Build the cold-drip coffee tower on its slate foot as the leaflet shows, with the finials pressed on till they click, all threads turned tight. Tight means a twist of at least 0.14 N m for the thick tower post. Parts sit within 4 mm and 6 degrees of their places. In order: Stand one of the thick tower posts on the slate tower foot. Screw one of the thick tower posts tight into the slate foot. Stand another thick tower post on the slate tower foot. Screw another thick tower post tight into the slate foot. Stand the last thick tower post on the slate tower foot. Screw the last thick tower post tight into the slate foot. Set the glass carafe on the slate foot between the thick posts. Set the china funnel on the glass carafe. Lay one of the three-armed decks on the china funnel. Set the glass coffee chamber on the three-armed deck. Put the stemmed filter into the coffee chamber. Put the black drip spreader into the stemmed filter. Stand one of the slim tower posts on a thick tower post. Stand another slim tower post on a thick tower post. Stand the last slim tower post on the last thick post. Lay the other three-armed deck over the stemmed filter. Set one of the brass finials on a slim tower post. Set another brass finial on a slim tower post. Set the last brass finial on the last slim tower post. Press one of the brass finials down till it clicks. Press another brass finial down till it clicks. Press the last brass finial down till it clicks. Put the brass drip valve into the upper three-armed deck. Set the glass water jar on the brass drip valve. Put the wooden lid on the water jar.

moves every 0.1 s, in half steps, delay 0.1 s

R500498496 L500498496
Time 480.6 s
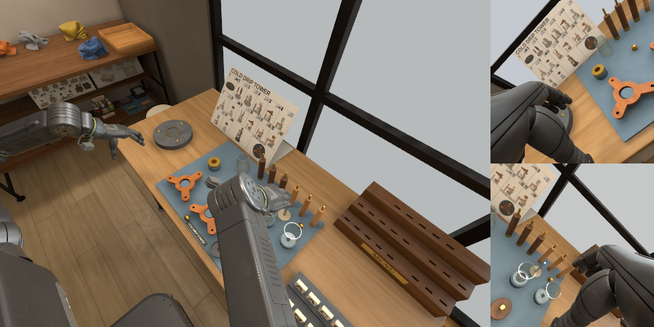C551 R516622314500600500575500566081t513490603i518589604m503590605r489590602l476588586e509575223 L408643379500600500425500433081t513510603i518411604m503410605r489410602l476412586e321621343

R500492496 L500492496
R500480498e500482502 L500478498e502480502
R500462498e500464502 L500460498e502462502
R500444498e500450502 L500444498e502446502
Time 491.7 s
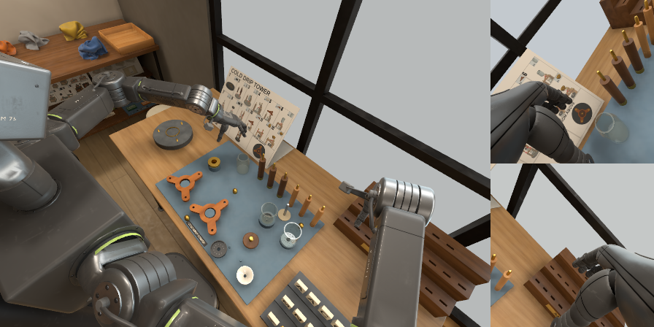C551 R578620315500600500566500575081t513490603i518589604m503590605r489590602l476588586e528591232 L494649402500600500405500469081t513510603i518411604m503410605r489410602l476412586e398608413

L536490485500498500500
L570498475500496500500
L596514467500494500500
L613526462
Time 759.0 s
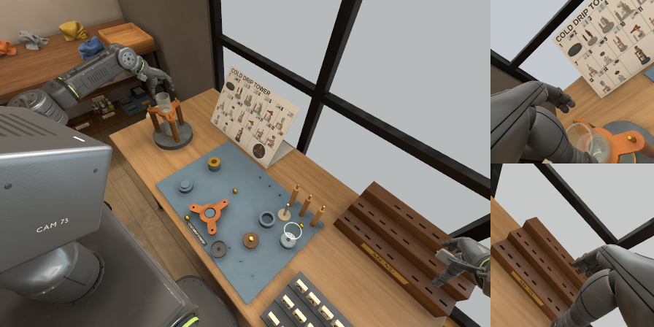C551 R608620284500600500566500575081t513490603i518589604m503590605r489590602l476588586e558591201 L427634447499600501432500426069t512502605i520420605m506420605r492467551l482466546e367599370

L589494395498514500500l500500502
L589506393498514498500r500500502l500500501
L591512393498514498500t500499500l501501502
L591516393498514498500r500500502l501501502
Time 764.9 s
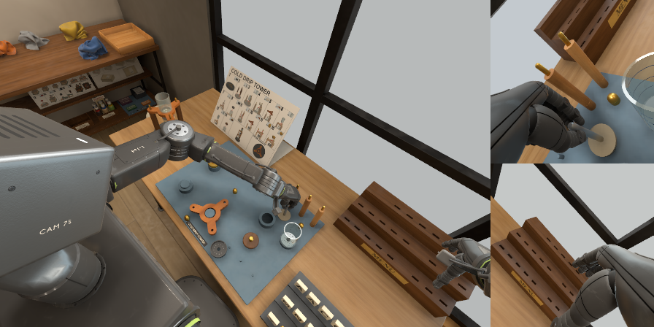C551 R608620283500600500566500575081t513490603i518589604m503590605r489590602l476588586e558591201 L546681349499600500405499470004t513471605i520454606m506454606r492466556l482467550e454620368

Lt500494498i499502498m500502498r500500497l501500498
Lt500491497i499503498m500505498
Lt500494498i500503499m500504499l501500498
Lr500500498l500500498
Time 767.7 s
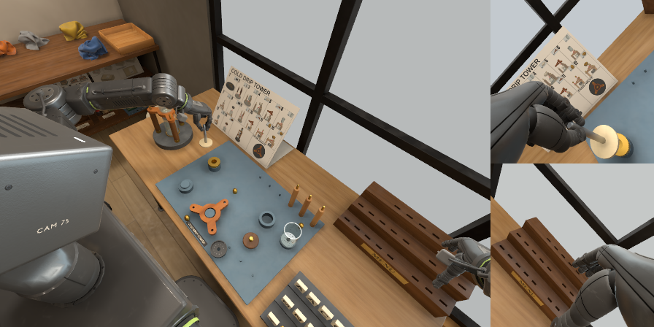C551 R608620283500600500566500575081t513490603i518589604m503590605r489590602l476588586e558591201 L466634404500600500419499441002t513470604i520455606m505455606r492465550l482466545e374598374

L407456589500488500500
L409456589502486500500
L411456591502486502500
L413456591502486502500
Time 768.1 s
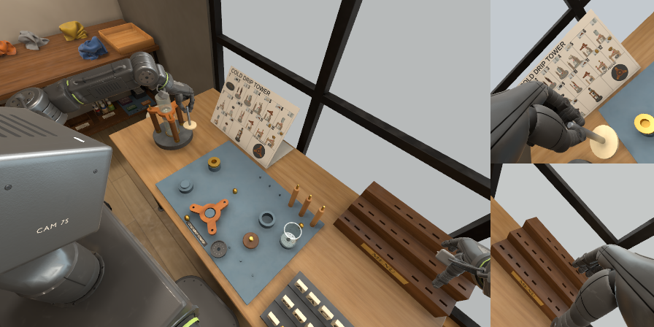C551 R608620283500600500566500575081t513490603i518589604m503590605r489590602l476588586e558591201 L450627420500600500424500435002t514470604i520455606m505455606r492465550l482466545e368598370

L413458593500488502500
L413460595500488500500
L413464595502488500500
L413470595502486500500
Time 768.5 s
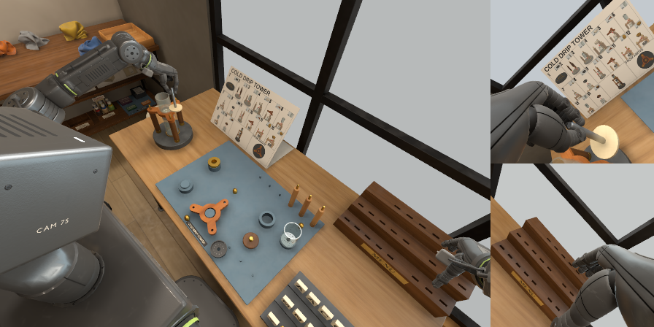C551 R608620284500600500566500575081t513490603i518589604m503590605r489590602l476588586e558591201 L433619439500600499430499429002t514470604i520455606m505455606r492465550l482466545e368597370

L415478595502486502500e528484516
L419490589502488502500
L437508569502490502500
L457524547
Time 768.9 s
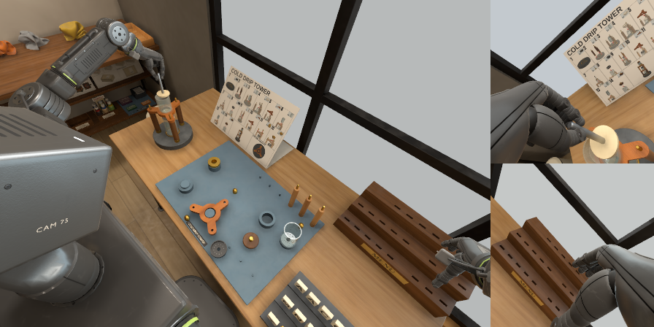C551 R608620284500600500566500575081t513490603i518589604m503590605r489590602l476588586e558591201 L421618453500600499434499425002t514470604i520455606m505455606r492465550l482466545e372595373

L478522522
L492512508
L498502500
hold
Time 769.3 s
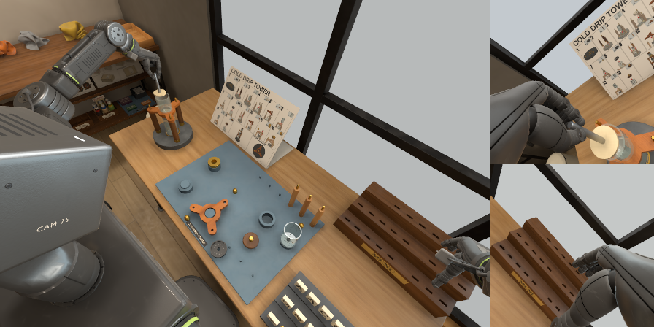C551 R608619284500600500566500575081t513490603i518589604m503590605r489590602l476588586e558591201 L418621456500600499435499424002t514470604i520455606m505455606r492465550l482466545e373595374

L500498498502498500500
hold
Lt499493498m500504497
hold
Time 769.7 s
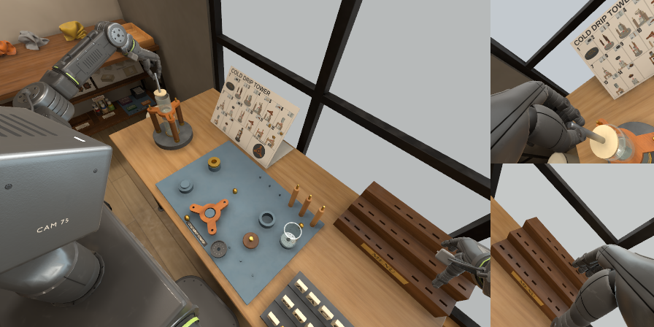C551 R608620284500600500566500575081t513490603i518589604m503590605r489590602l476588586e558591201 L418621456500600500436500423002t513470604i520455606m505455605r492465550l482466545e373595374

hold
hold
L500498494
hold
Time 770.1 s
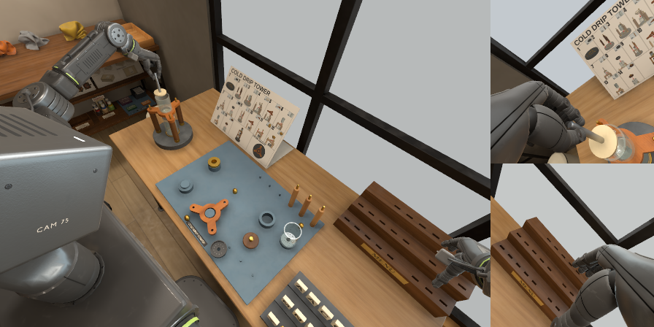C551 R608620284500600500566500575081t513490603i518589604m503590605r489590602l476588586e558591201 L419621456500600500436500423002t513470604i520455606m506455605r492465550l482466545e373595373

L500498494
L500498496
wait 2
L500500498
L502504498
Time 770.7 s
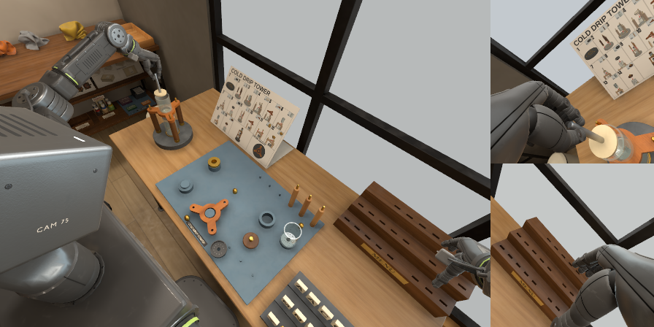C551 R608620284500600500566500575081t513490603i518589604m503590605r489590602l476588586e558591201 L419621455500600500436500423002t513470604i520455606m506455605r492465550l482466545e373596373

L502508498
L502512498
L502512498
L500512498
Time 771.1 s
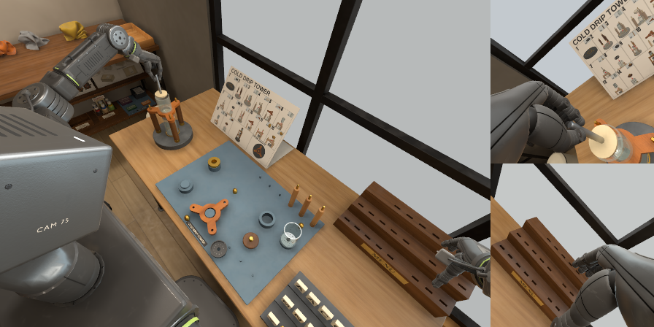C551 R608620284500600500566500575081t513490603i518589604m503590605r489590602l476588586e558591201 L419623456500600500436500423002t513470604i520455606m506455605r492465550l482466545e373596373

L500512498
L498512498
L500512498
L498512498
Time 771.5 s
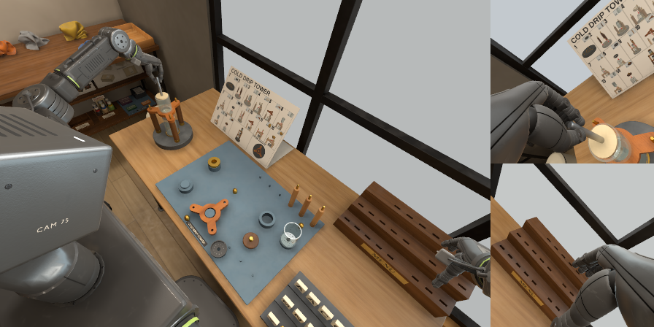C551 R608620284500600500566500575081t513490603i518589604m503590605r489590602l476588586e558591201 L419625456500600500436500423002t513470604i520455606m506455605r492465550l482466545e372597373

L500512496
L498512496
L500512496
L498512498
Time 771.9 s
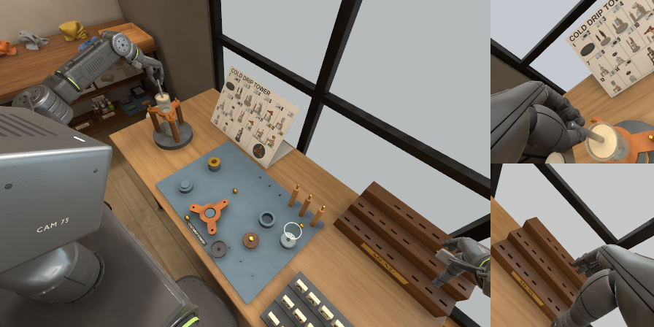C551 R608620284500600500566500575081t513490603i518589604m503590605r489590602l476588586e558591201 L419628455500600500436500423002t513470604i520455606m506455605r492465550l482466545e372597373

L500512498
L498512498
L500512498
L498512498
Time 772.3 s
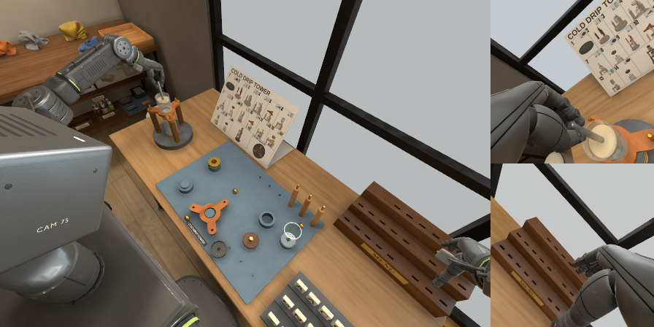C551 R608620284500600500566500575081t513490603i518589604m503590605r489590602l476588586e558591201 L419630456500600500436500423002t513470604i520455606m506455605r492465550l482466545e371598373

L500512498
L498512496
L498512496
L498512496
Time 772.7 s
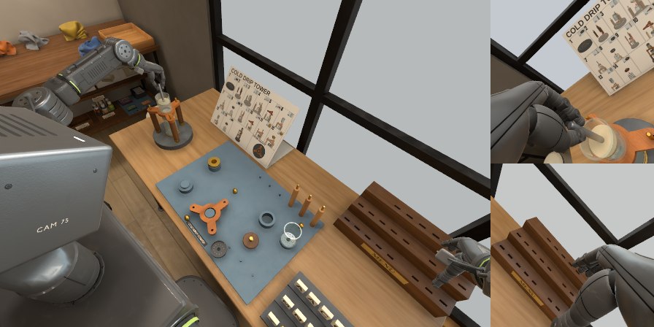C551 R608620284500600500566500575081t513490603i518589604m503590605r489590602l476588586e558591201 L419633455500600500436500423002t513470604i520455606m506455605r492465550l482466545e371599372

L500512498
L500512498
L500512498
L498512498
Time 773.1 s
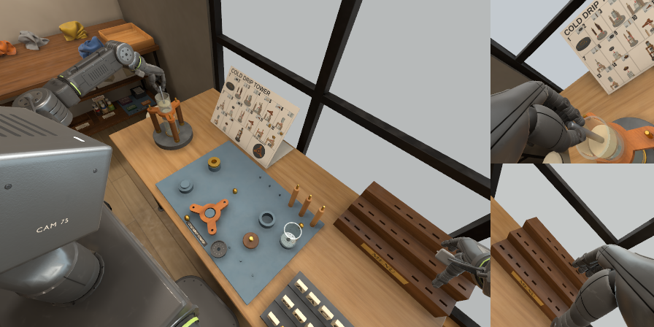C551 R608620284500600500566500575081t513490603i518589604m503590605r489590602l476588586e558591201 L419635456500600500436500423002t513470604i520455606m506455605r492465550l482466545e371599372

L498512498
L498512498
L498512498
L500512498
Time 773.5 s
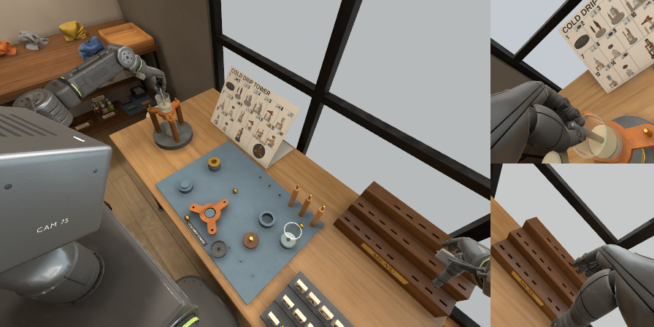C551 R608620284500600500566500575081t513490603i518589604m503590605r489590602l476588586e558591201 L419638456500600500436500423002t513470604i520455606m506455605r492465550l482466545e371600372

L500512496
L500512496
L498512498
L498510498
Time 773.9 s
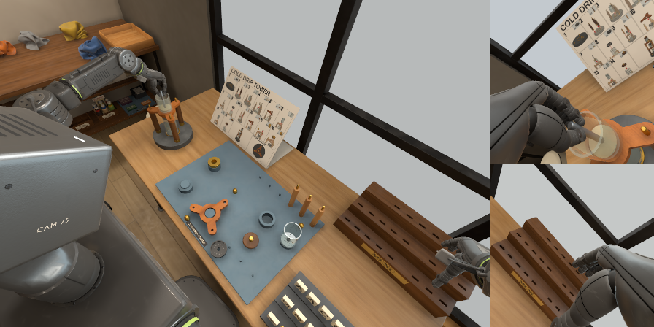C551 R608620284500600500566500575081t513490603i518589604m503590605r489590602l476588586e558591201 L419641456500600500436500423002t513470604i520455606m506455605r492465550l482466545e370600372

hold
Lt500493498m500503499
L500498498
hold
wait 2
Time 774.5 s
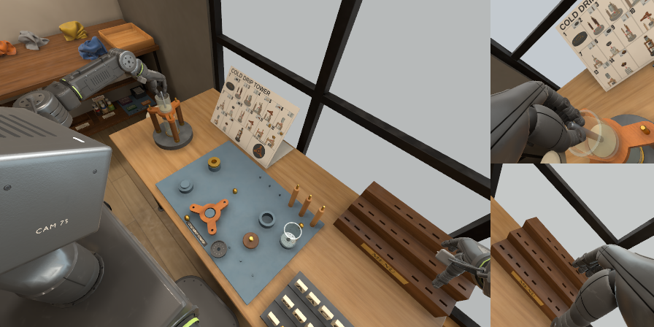C551 R608620284500600500566500575081t513490603i518589604m503590605r489590602l476588586e558591201 L419641455500600500436500423003t513470604i520455606m506455605r492465550l482466545e370600372

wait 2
Lt500496499i499502499m500502499
L500500498500502500500t500499500i500501500m500501500
Lt500501500i500499500m500499500
L498500498500500500500t500502500i500498500m500498500
L498498498t500502500i500497500m500497500
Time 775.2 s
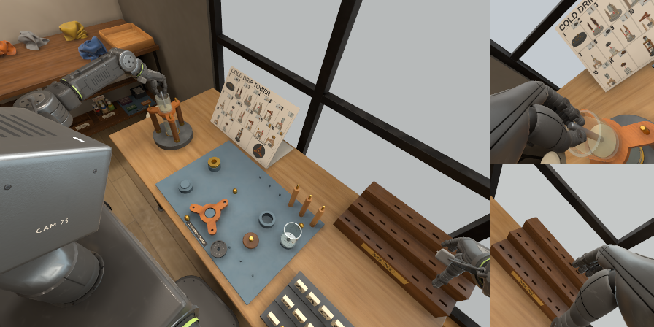C551 R608620283500600500566500575081t513490603i518589604m503590605r489590602l476588586e558591201 L419641455500600500435500424005t513472605i520454606m506454605r492465550l482466545e370600372

L498494498t500503500i500497500m500497500
L500476494t500507500i500491500m500491500r500500502l500500501
L504458486500502500500t500512500i500486500m500486500l500500502
L517454462500510500500t500516500i500483500m500483500
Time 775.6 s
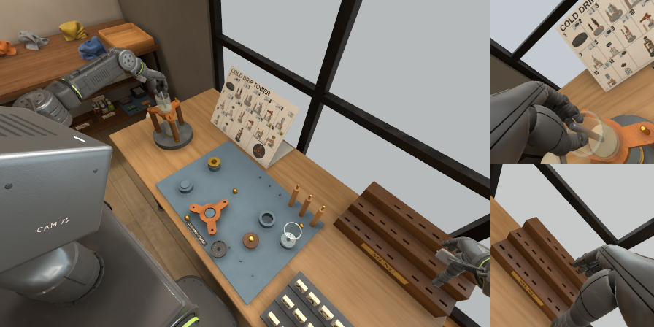C551 R608620284500600500566500575081t513490603i518589604m503590605r489590602l476588586e558591201 L419638455500600500436500424021t513478605i520445606m506445605r492465551l482466546e370600372

L531464434500518500500t500518500i500482500m499482500r500500502l500500502
L543486405500524500500t500518500i500482500m499483500
L548506389498528500500t500515500i499485500m499485500
L550526383498530500500t500508499r500500501l500500501
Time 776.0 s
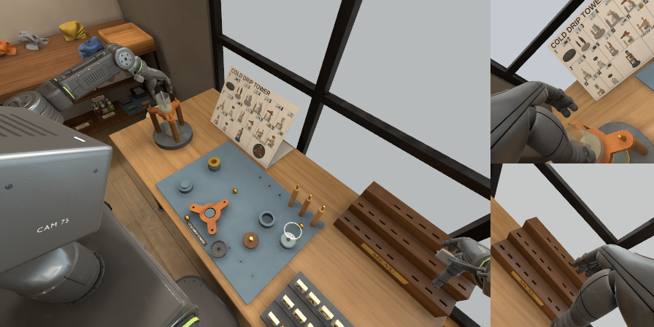C551 R608619283500600500566500575081t513490603i518589604m503590605r489590602l476588586e558591201 L427635439499600501425500434068t513501605i520421606m505421606r492465553l482466548e364600367

L550536381498532498500i500496499
L550542381498532498500
L550546381498532498500r500501501
L550548383498530500500
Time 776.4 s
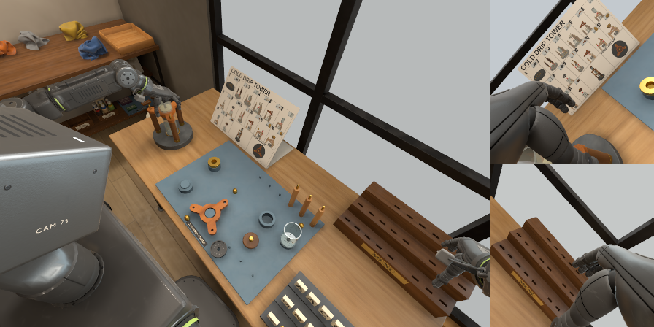C551 R608620283500600500566500575081t513490603i518589604m503590605r489590602l476588586e558591201 L436642419499600501414500449071t513502604i520419605m505419606r492465554l482466549e358600362

L552550383496530500500
L552550383496530498500r500501501l501501501
L552550383498530498500
L550550383498530498500
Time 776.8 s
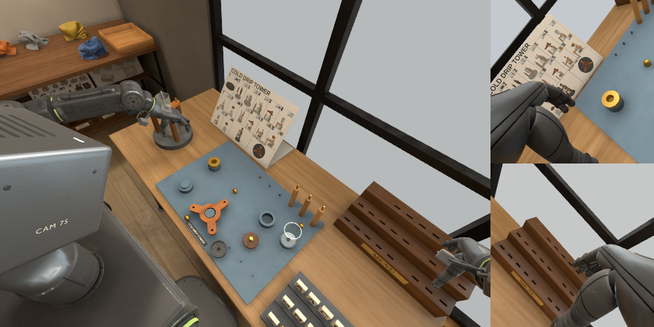C551 R608620283500600500566500575081t513490603i518589604m503590605r489590602l476588586e558591201 L445651399499600501407500465071t513502604i520419605m505419606r492466555l482467550e356601360

L550550383498532500500
L550548383498532500500
L550548383498532500500
L550550383498530498500
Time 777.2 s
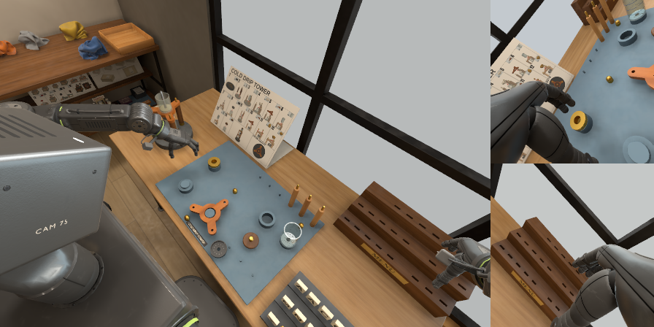C551 R608620283500600500566500575081t513490603i518589604m503590605r489590602l476588586e558591201 L453658382499600501402499480071t513502604i520419605m505419606r492466555l482467550e359602363

L550548383498530498500
L550548385498530498500e551522541
L550548385498530498500e565524545
L550548385498530500500
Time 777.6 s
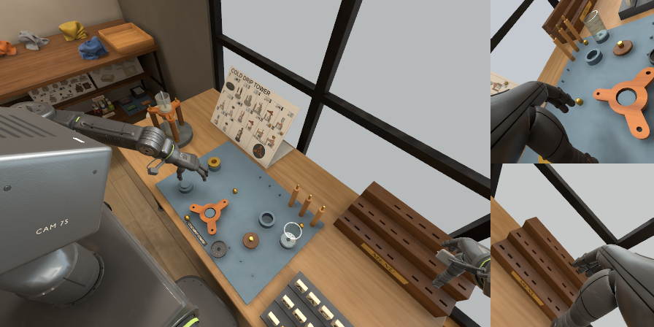C551 R608620283500600500566500575081t513490603i518589604m503590605r489590602l476588586e558591201 L464668359500600500400500501071t513502604i520419605m505419606r492466555l482467550e367606370

L548548385498530500500
L548548385500530500500
L548548387500530498500
L548548385500530498500
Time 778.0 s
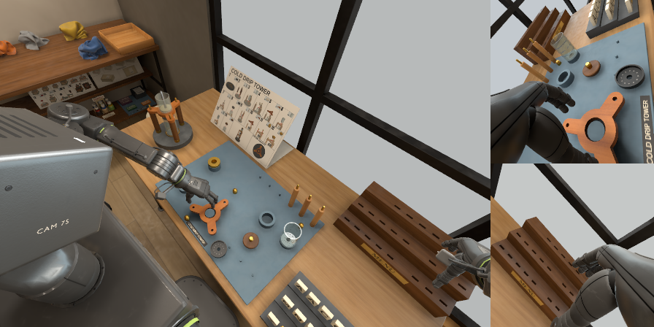C551 R608620283500600500566500575081t513490603i518589604m503590605r489590602l476588586e558591201 L472676342499600500401499517071t513502604i520419605m505419606r492466555l482467550e383614377

L548550387498528498500
L548552389498528500500e616570506
L545552395498526500500e612566496
L537548413500522498500
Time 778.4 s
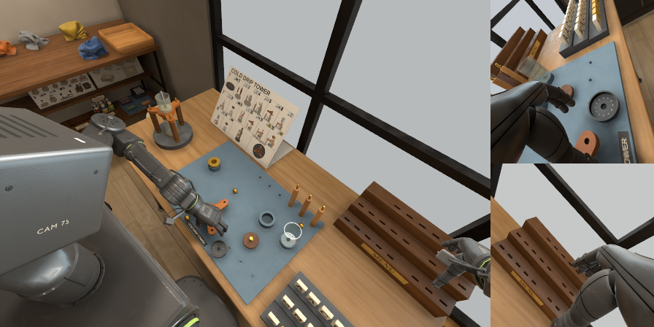C551 R608620283500600500566500575081t513490603i518589604m503590605r489590602l476588586e558591201 L480685323499600499406499533071t513502604i520419605m505419606r492466555l482467550e403627379

L525540438500516498500
L512524466500510498500
hold
L498502496
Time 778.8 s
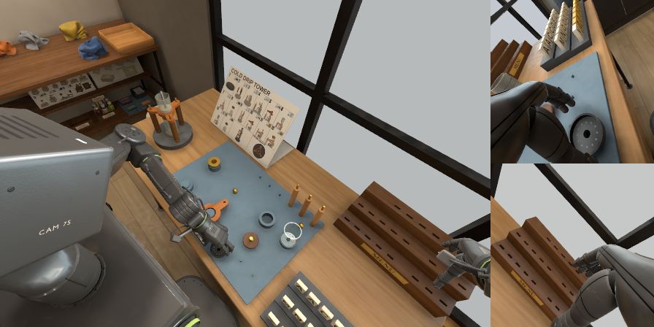C551 R608620283500600500566500575081t513490603i518589604m503590605r489590602l476588586e558591201 L484690314499600500408500540071t513502604i520419605m505419606r492466555l482467550e411633377

L498500500
hold
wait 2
L496500502
L496500504
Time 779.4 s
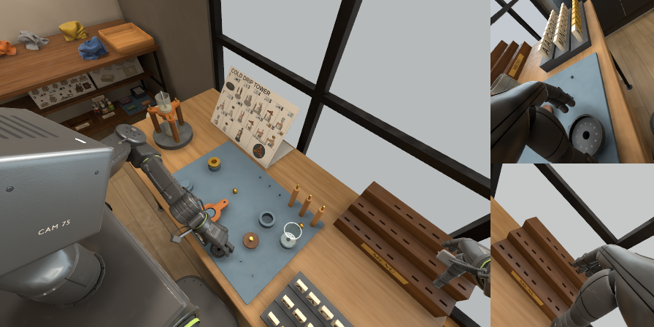C551 R608620283500600500566500575081t513490603i518589604m503590605r489590602l476588586e558591201 L484690314500600499408500540071t513502604i520419605m505419606r492466555l482467550e411633377

hold
hold
hold
L500512500
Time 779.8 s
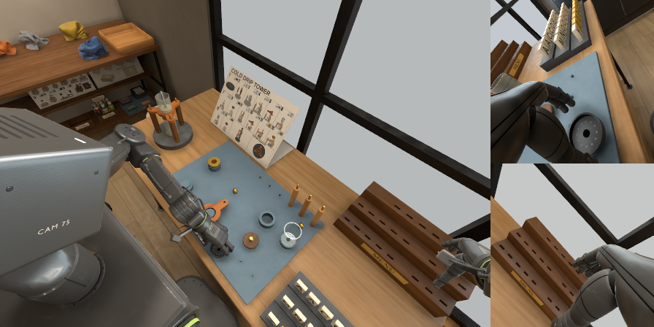C551 R608620283500600500566500575081t513490603i518589604m503590605r489590602l476588586e558591201 L484690315500600499408500540071t513502604i520419605m505419606r492466555l482467550e411632377

L502524502502500500500
L502532502
L500530502
L498520500
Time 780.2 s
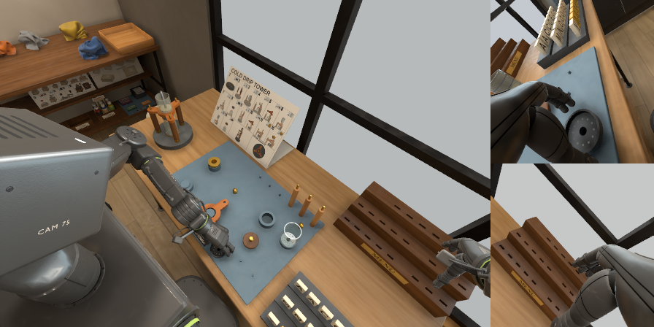C551 R608620283500600500566500575081t513490603i518589604m503590605r489590602l476588586e558591201 L485696315499600500408499540071t513502604i520419605m505419606r492466555l482467550e411635376

hold
L496504498
hold
hold
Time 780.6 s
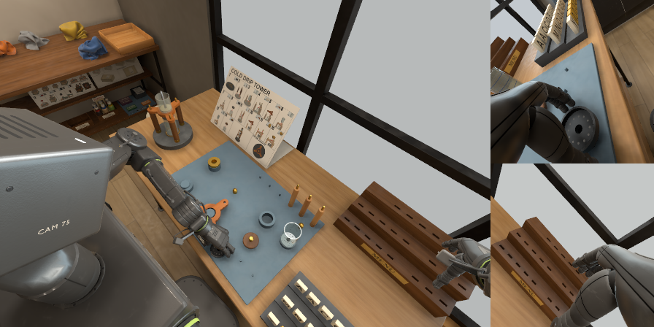C551 R608620283500600500566500575081t513490603i518589604m503590605r489590602l476588586e558591201 L484697315500600500408499540071t513502604i520419605m505419606r492466555l482467550e411636376

Lt500495500i500504500m500502499
L498498500t500493500i500506500m500504499
Lt500493500i500506500m500505500
Lt500493500i500506500m500505500
Lt500494500i500506500m500505500
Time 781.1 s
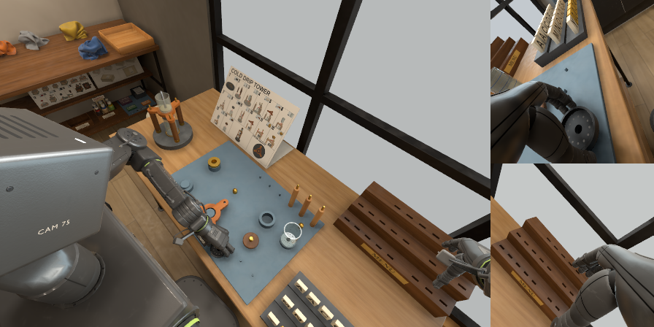C551 R608620283500600500566500575081t513490603i518589604m503590605r489590602l476588586e558591201 L485697315500600500408499540058t513495604i520426605m505424605r492466555l482467550e411636376

Lt499494500i500506500m500505500
Lt500499500i500501500m500505500
Li499501500m501500500
Lt501492500i499504500m500502500
